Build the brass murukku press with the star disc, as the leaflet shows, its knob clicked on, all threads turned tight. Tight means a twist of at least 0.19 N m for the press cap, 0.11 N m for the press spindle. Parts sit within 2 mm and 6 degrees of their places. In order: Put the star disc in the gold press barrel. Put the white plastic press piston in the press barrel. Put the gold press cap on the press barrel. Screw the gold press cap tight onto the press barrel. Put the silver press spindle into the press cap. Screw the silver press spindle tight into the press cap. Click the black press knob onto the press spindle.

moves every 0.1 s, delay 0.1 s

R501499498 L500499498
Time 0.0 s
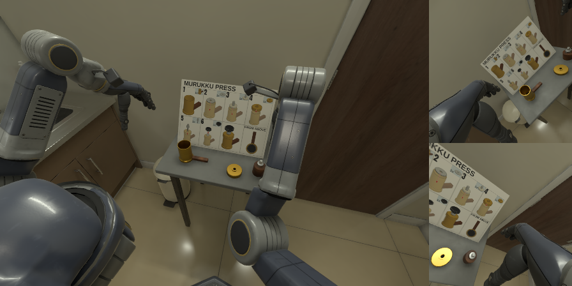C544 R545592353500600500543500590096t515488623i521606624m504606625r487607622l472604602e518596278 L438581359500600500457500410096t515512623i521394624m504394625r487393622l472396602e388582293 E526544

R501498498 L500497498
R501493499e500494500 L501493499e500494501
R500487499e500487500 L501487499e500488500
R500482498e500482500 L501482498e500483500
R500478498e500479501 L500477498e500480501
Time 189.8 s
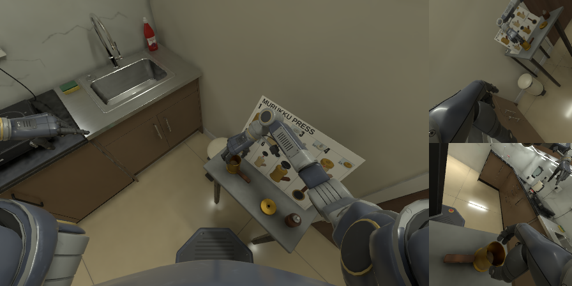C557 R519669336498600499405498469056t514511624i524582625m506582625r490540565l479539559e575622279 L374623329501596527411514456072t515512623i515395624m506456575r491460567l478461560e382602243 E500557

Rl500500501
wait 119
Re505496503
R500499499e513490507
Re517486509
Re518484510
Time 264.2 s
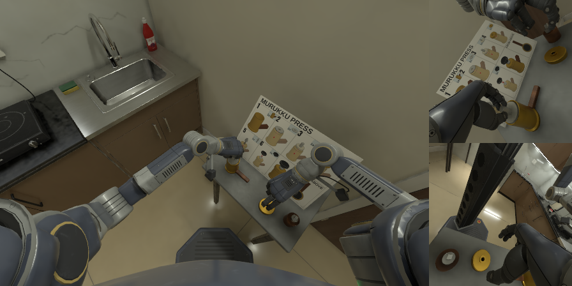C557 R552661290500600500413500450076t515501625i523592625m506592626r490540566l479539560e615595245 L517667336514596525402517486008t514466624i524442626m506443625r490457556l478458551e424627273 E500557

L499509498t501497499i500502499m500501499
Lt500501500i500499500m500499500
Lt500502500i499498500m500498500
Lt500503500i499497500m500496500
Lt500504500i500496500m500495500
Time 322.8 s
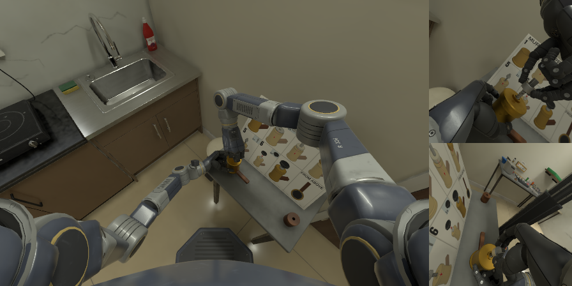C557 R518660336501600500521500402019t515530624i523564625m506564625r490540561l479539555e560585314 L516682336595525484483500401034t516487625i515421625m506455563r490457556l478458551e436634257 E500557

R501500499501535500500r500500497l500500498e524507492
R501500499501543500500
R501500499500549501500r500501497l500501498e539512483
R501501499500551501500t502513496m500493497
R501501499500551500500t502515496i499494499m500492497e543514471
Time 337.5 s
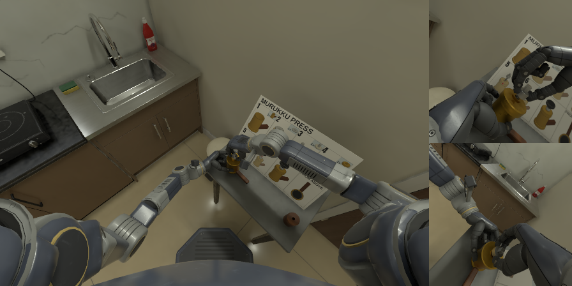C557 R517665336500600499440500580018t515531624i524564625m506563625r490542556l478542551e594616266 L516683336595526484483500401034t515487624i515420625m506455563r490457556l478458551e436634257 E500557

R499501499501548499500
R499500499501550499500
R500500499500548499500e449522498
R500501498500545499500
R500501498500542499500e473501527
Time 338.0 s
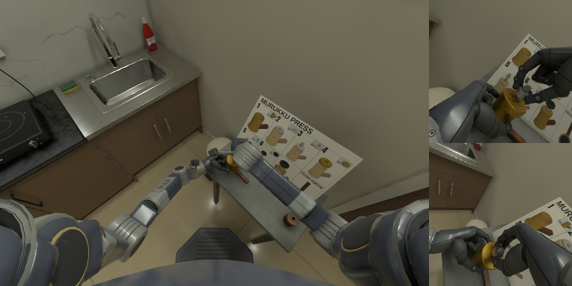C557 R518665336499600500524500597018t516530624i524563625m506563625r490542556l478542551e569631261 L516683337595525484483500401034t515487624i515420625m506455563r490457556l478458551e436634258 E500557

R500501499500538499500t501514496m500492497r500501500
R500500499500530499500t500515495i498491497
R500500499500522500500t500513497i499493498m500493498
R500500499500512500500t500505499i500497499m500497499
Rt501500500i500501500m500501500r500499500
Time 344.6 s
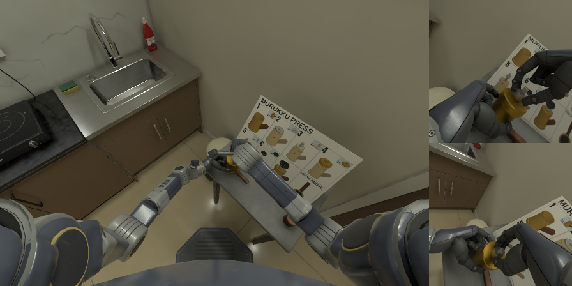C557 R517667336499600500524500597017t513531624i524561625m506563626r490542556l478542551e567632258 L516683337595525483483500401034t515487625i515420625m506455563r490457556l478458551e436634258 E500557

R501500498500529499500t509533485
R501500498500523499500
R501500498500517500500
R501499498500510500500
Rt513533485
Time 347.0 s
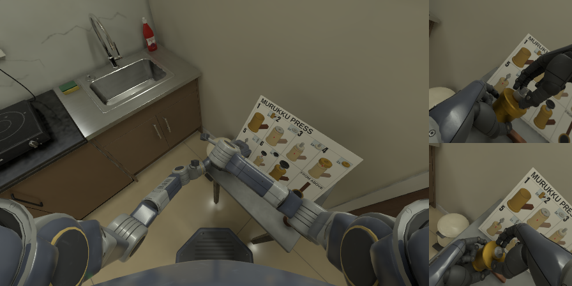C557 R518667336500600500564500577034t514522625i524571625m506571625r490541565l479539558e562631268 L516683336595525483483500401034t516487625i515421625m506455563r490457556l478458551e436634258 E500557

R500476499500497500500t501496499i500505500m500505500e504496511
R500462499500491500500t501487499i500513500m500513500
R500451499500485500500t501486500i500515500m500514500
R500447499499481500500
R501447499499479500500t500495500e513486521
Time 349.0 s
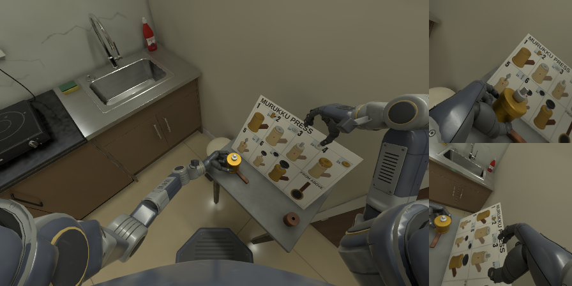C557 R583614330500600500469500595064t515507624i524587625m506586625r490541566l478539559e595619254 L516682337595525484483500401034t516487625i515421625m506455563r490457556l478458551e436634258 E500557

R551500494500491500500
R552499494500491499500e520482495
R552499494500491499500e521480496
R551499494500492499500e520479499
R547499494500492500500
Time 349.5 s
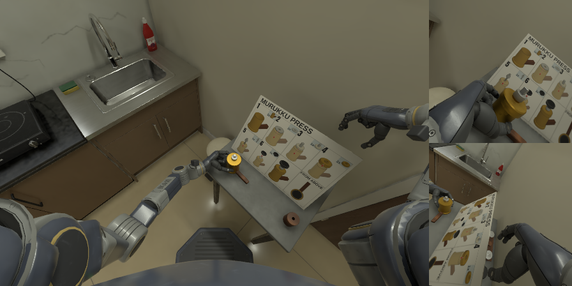C557 R612614327499600500453500588064t515507624i524587625m506586625r490541566l478539559e605610252 L516683337595526484483500401034t516487625i515421625m506455563r490457556l478458551e435634258 E500557

R537499495500493500500
R525500497500496499500
R511499498500498499500
R502499499
hold
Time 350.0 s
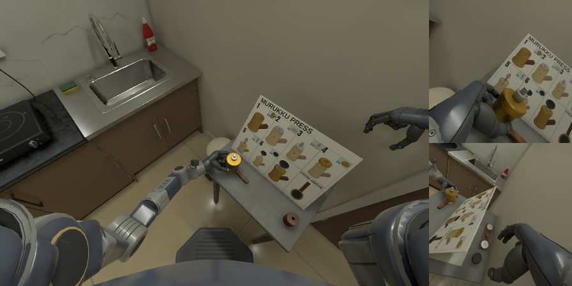C557 R627614326499600500445500584064t515507624i524587625m506586625r490541566l478539559e609604253 L516682337595526484483500401034t515487625i515421625m506455563r490457556l478458551e435634258 E500557

hold
R499499499
hold
hold
R498499499
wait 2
R499500500500499500500
R503506504500495500500
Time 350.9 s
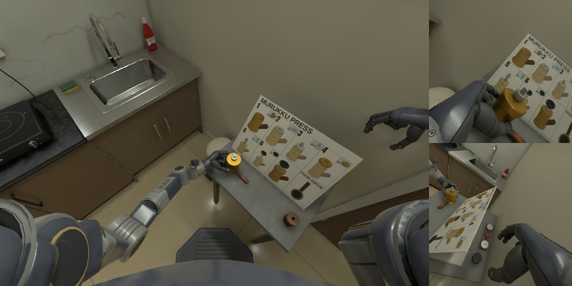C557 R627614326500600500445500584064t515507624i524587625m506586625r490541566l478539559e609604253 L516682337595526484483500401034t515487625i515421625m506455563r490457556l478458551e435634258 E500557

R506515507500492500500
R504531505500494500500
R501545501
R499552499e486519492
R499553499501500499500e486517492
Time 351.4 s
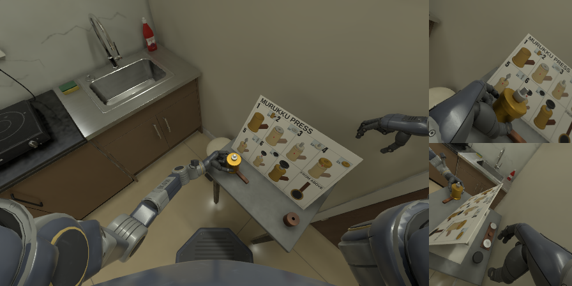C557 R629630328499600499438500579064t515507624i524587625m506586625r490541566l478539559e605608254 L516682337595526483483500401034t515487625i515421625m506455563r490457556l478458551e435634258 E500557

R499553499
R499553499
R498553499
R498552500
R498546503
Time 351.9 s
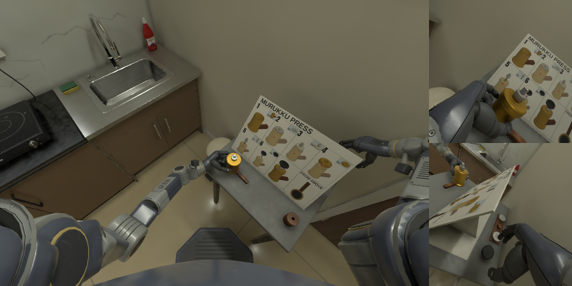C557 R629660328499600500438500579064t515507624i524587625m506586625r490541566l478539559e598616253 L516683337595526483483500401034t515487625i515421625m506455563r490457556l478458551e435634258 E500557

R498538508
R496530515
R494523521
R494518521
R495513517
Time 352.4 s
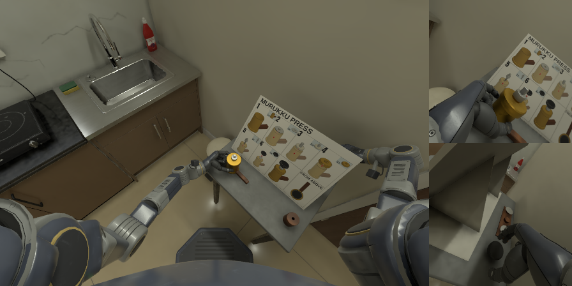C557 R627679336499600500438500579064t515507624i524587625m506586625r490541566l478539559e597615262 L516683337595526484483500401034t515487625i515421625m506455563r490457556l478458551e435634258 E500557

R497507509
hold
hold
hold
hold
R499504499
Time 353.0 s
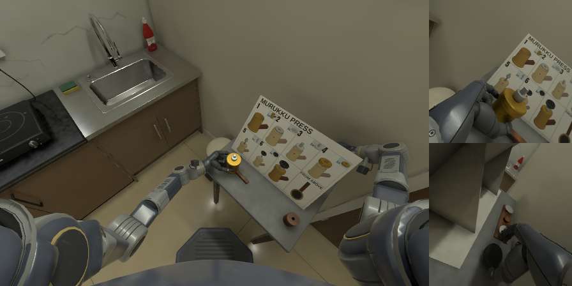C557 R626682340500600500438500579064t515507624i524587625m506586625r490541566l478539559e597614265 L516683337595526484483500401034t515487625i515421625m506455563r490457556l478458551e435634258 E500557

R499509499
R500510500
R500509500
R499506499
hold
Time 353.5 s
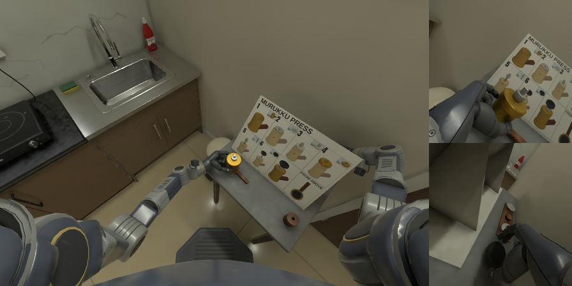C557 R627687340500600500438500579064t515507624i524587625m506586625r490541566l478539559e597613267 L516683336595526483483500401034t515487625i515421625m506455563r490457556l478458551e435634258 E500557

hold
Rt500506500i500496500m500496500
Rt500507500i500495500m500495500
Ri500495500
Rt500505500i500495500m500495500
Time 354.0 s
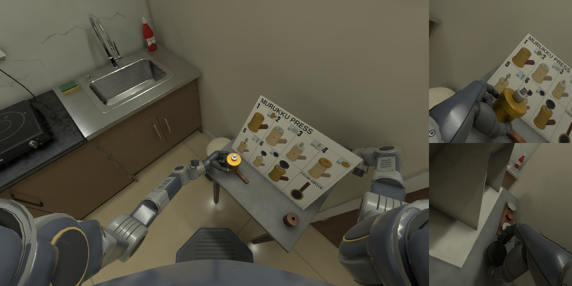C557 R627687340500600500438500579054t515513624i524582625m506581625r490541566l478539559e597613267 L516683336595526484483500401034t515487625i515421625m506455563r490457556l478458551e435634258 E500557

Rt500504500i500495500m500496500
Rt500504500i500495500m500495500
Rt500501500i499500500m501500500
Rt500508500i499498500m500498500r500500499
Rt501515498i499495499m500495499r500500497l501500497
Rt501518497i499492499m500492498
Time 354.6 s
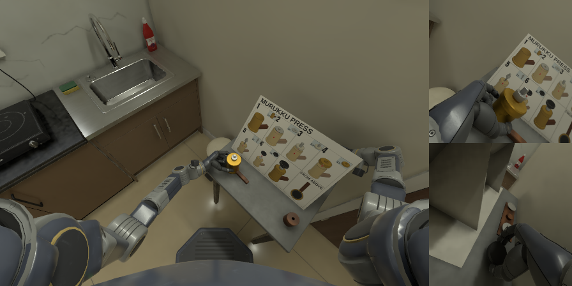C557 R627687340500600500438500579049t515516625i524579625m506580625r490541565l479539559e597613267 L516683336595526484483500401034t515487625i515421625m506455563r490457556l478458551e435634258 E500557

Rt501516497i499491499r500500497
Rt501517497i499489499m500490498r500500497l501500498
Rl500500498
Rr500500497l500500498
Ri499491499r500500497l500500498
R499497500
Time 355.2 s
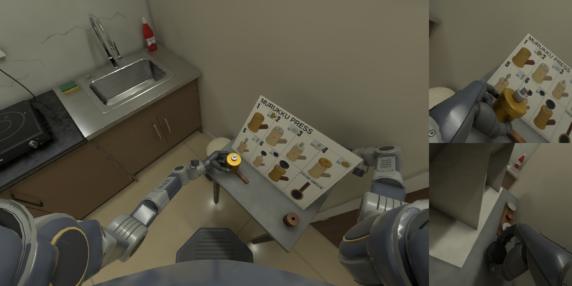C557 R627687340500600500438500579048t515516624i524578625m506579625r490540560l479539554e597613267 L516683336595526484483500401034t515487625i515421625m506455563r490457556l478458551e435634258 E500557

R499489500r500501497l500501498
R500480497e504501489
R502474487e504504480
R504470478r499501499l500501499e502507475
R504465474
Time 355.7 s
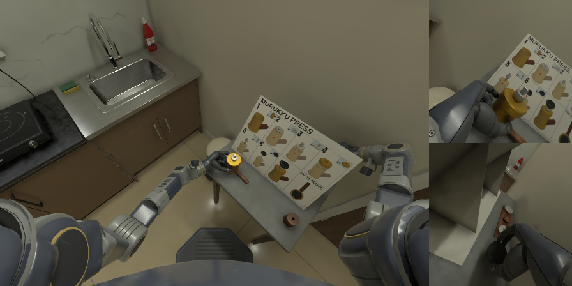C557 R628676335500600500438500579048t515516624i524578625m506579625r490541557l479541552e598615259 L516683336595525483483500401034t515487625i515421625m506455563r490457556l478458551e435634258 E500557

R504460475
R502454484r500501499l500501499
R500450494
R499448500
R500448500e515486501
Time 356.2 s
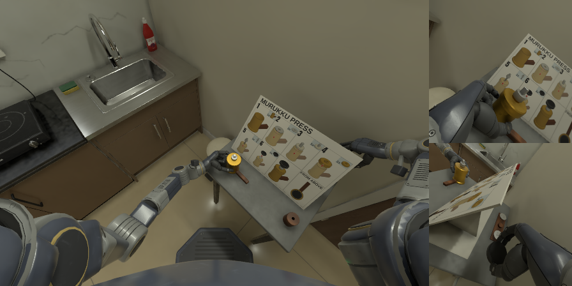C557 R629652328500600500438500579048t515516624i524578625m506579625r490542556l478542551e600614253 L516683337595525483483500401034t515487625i515421625m506455563r490457556l478458551e435634258 E500557

R499448499e516484502
R499448499e515482504
R499448500
R497449500
R489455498
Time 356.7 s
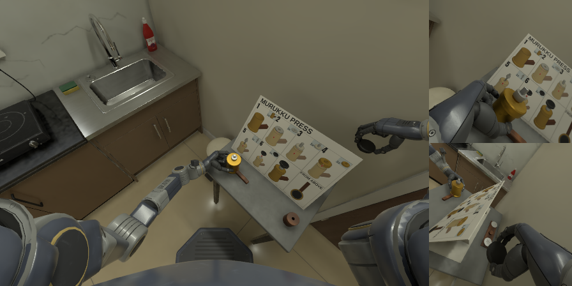C557 R629624328500600500438500579048t515516624i524578625m506579625r490542556l478542551e608605254 L516683337595526483483500401034t515487625i515421625m506455563r490457556l478458551e435634258 E500557

R479464497
R466478496e500502494
R457491495e497508487
R461498495e494510490
R473499496e496506493
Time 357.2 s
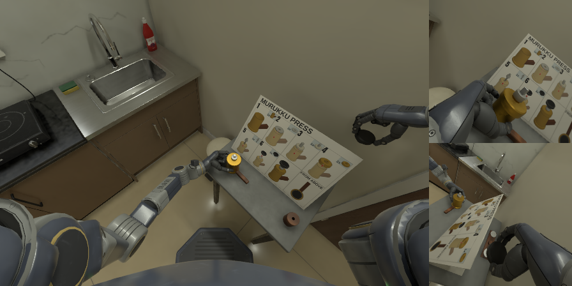C557 R612613327500600500438500579048t515516624i524578625m506579625r490543556l478542551e607606251 L516682337595525484483500401034t515487625i515421625m506455563r490457556l478458551e435634258 E500557

R486499498e499501496
hold
hold
hold
R488499500500498500500
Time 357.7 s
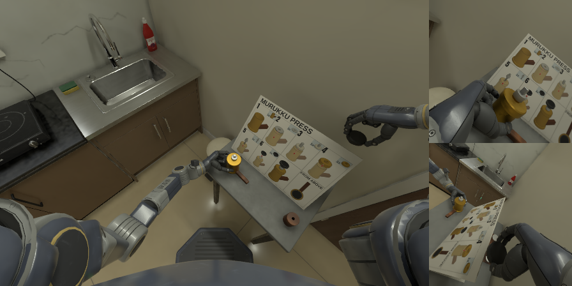C557 R609613326500600500438500579048t515516624i524578625m506579625r490542556l478542551e607607250 L516683337595526484483500401034t515487625i515421625m506455563r490457556l478458551e435634258 E500557

R475499502500496500500
R462499503500494500500
R453499504500492500500
R447499505500491500500e494506511
R446500505500491500500e494504512
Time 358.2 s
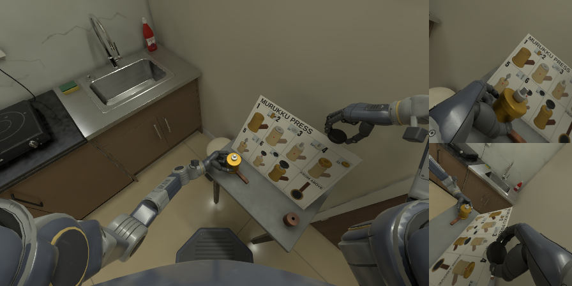C557 R588613329500600500429500571048t515516624i524578625m506579625r490542556l478542551e604610254 L516683337595526483483500401034t515487625i515421625m506455563r490457556l478458551e435634258 E500557

R447499505500491500500e493504515
R447499505500491501500e493503518
R447500505500491501500
R447500505500491500500
R447500504500491500500
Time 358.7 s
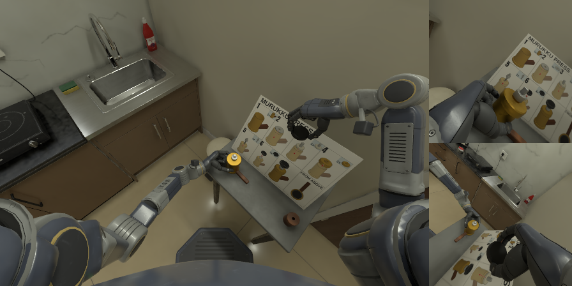C557 R560613332500600500418500557048t515516624i524578625m506579625r490542556l478542551e600611264 L516682337595526484483500401034t515487625i515421625m506455563r490457556l478458551e436634258 E500557

R448502504500490500500
R448505505501489501500e490497524
R448508505501488501500
R449512505500487500500
R452518504500485500500
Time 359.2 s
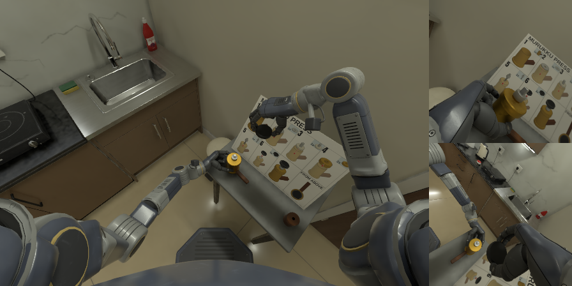C557 R532617335500600499408500538048t515516624i524578625m506579625r490543556l478542551e593610278 L516682336595526484483500401034t515487625i515421625m506455563r490457556l478458551e436634258 E500557

R459527503500482500500
R467536502501479501500
R481544501501478501500
R493549500500479501500e492507498
R499548499500480500500e494504498
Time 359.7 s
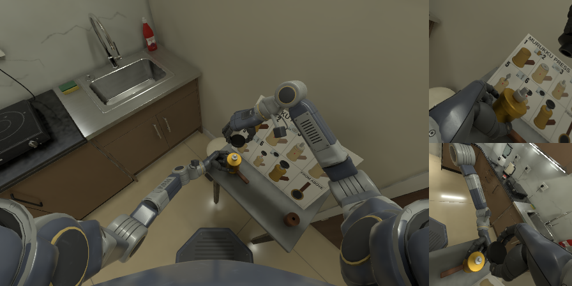C557 R517638336500600499400500501048t515516624i524578625m506579625r490543556l478542551e586614282 L516682336595525484483500401034t515487625i515421625m506455563r490457556l478458551e436634257 E500557

R500543499501482500500e494504500
R500532499501489500500
R500520499500495500500
R500509499
hold
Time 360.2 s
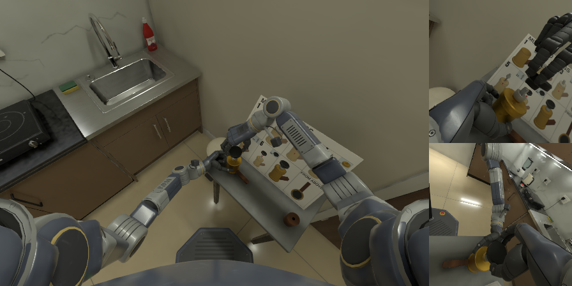C557 R517654336500600499402500483048t515516624i524578625m506579625r490543556l478542551e583616281 L516682336595525484483500401034t515487625i515421625m506455563r490457556l478458551e436634257 E500557

Rt500517497i500491499m499491498r500501500
hold
hold
R500503499t502530492i499485497m500484496r500500501l501499501
R500507499t505546482i498476494m500476492
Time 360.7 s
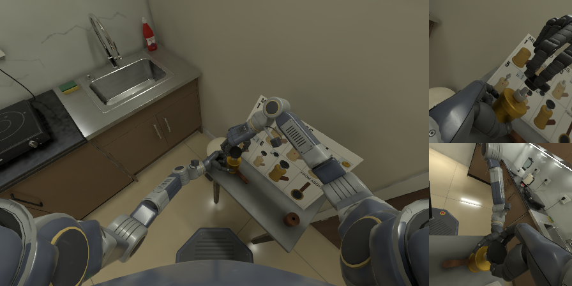C557 R517654336500600499402500483047t514516624i525578625m505579625r490543556l478542551e583616281 L516682336595525484483500401034t515487625i515421625m506455563r490457556l478458551e436634257 E500557

R500509499t506550479i497473493m500474491
R500510499t507551478i497472493m500473490r500500499
R500510499
R500509499m499472490l500501499
R499508499t507551477
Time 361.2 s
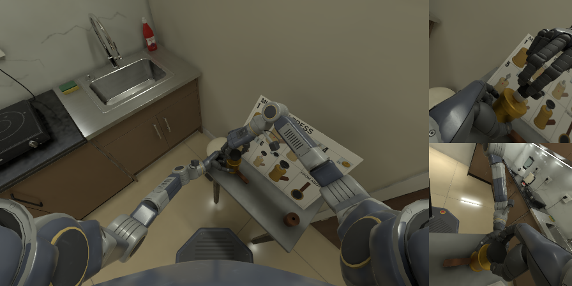C557 R518659336500600499402500483045t514518624i527577625m506578625r490543556l479541551e582617280 L516682336595526484483500401034t515487625i515421625m506455563r490457556l478458551e436634257 E500557

R499510499
R499513500
R500515500
R500515499500500499500
Ri495473492m500474491
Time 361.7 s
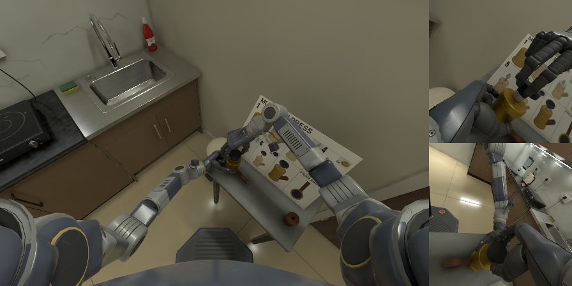C557 R518660337499600500402499483045t514517624i526577625m505577624r490543556l478542551e582618281 L516683337595526484483500401034t515487624i515420625m506455563r490457556l478458551e436634259 E500557

hold
R500514500
hold
R500513500
R500509500
R500505500
R500501500
R500497500
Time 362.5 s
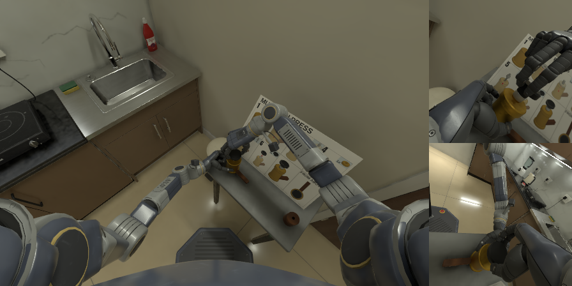C557 R518660336500600500402500482045t514517624i525576625m505577624r490543556l478542551e582618280 L516682337595525484483500401034t515487624i515421625m506455563r490457556l478458551e436634258 E500557

R500497500
hold
hold
hold
hold
Rt503529493i498486498m500486497 Lt501487498i501513498
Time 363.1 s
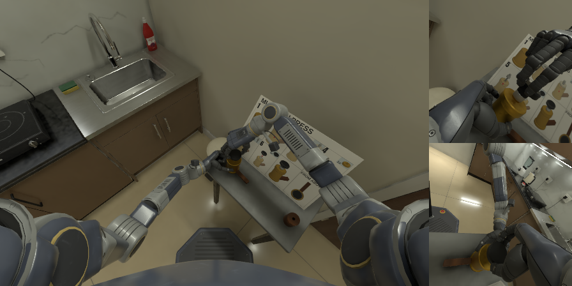C557 R518659336500600500402500483046t514517624i525577625m505577625r490543556l478542551e582618279 L516682336595525484483500401034t515487624i515420625m506455563r490457556l478458551e436634257 E500557

Rt500499500i500499500m500499500 Lt501500500i500501500
Rt500498500i500501500m500501500 Lt500502500i500499500
Rt500498500i500502500m500502500 Lt500503500i500498500
Rt500498500i500503500m500503500 Lt500503500i500497500
Rt501491499i499508500m500507500r500499502l500499501 Lt500507500i500493500m500501503r500501502l500501501
Rt501490500i499512500m501512500r500497503l501497503 Lt500508500i500491500m500501506r500500504l501503503
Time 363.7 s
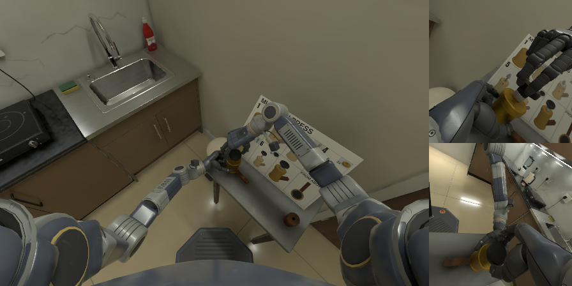C557 R518659336500600500401500483055t514512624i525582625m505582625r490543556l478542551e582618279 L516682336595525484483500401041t515492624i515415626m506456563r490457556l478458551e436634257 E500557

Rt501493500i499508500m501509500r500498506l500499504 Lt500506500i500494500m500500507r500501503l500501504
Rt500498500i499501500m501502500r500499504l500499503 Lt500502500m500500506r500502506l500501503
Rt500501500r500500503l500499506 Lm500500506r500502505l500501506
R499494498m500497500r500501504 L495498500r500500504
R500483498e505493505 L487496501r500500502
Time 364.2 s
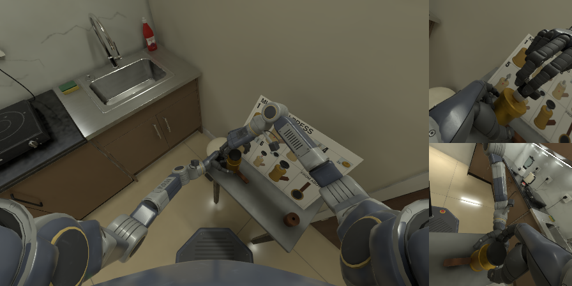C557 R518658336500600500402500483068t515505624i524587625m506588625r490541562l478539558e582617280 L515682337595525484483500401049t515497624i515409626m506456573r490459564l478461558e436634257 E500557

R505474491r500500502 L480494502m500500501r500500502
R513472478r500499502 L475492504
R520477465 L472490504
R525484458 L472488504e491500496
R523490460 L471484504
